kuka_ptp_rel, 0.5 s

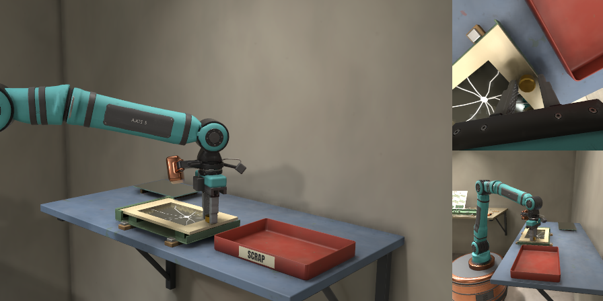R joints 26 11 92 0 77 168, 690 -307 62, -1 0 -100, -24 -97 0, 37. Base. Camera -182 -1445 492, 62 76 -17, 78 -63 1

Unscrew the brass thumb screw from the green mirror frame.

PTP_REL {A1 0.10, A2 0.02, A3 -0.12, A4 -0.06, A5 0.06, A6 -29.09}
GRIP(2.0)
